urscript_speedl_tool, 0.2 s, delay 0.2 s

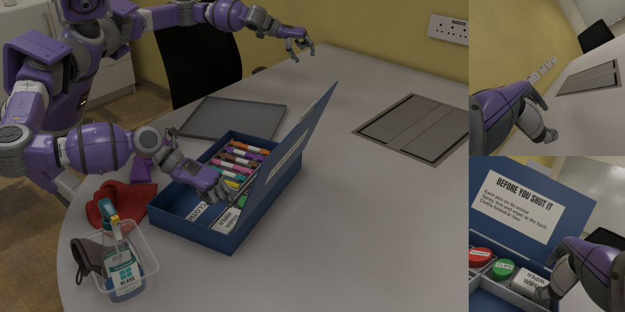R -71 736 895, 31 95 2, 83 -26 -49, 31, tips 16 15 124, 15 77 126, 6 44 71, -10 41 63. L 222 679 1633, 40 92 -2, -91 40 6, 27, tips 15 -18 125, 15 -76 126, 6 -44 74, -10 -40 66. Base. Camera 847, -2 56 83, 100 4 0

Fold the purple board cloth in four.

speedl(in_tool([-0.001, -0.001, -0.022, 0.00, 0.00, 0.00]), a=5) # right
rq_move(155) # right
set_thumb([0.000, -0.008, 0.000]) # right
set_index([0.000, 0.010, 0.000]) # right
set_middle([0.000, 0.000, 0.000]) # right
set_ring([0.000, 0.000, 0.000]) # right
speedl(in_tool([0.000, 0.000, 0.000, 0.00, 0.00, 0.00]), a=5) # left
rq_move(182) # left
set_thumb([0.000, 0.000, 0.000]) # left
set_index([0.000, 0.000, 0.000]) # left
set_middle([0.000, 0.000, 0.000]) # left
set_ring([0.000, 0.000, 0.000]) # left
set_base([0.000, 0.000, 0.00])
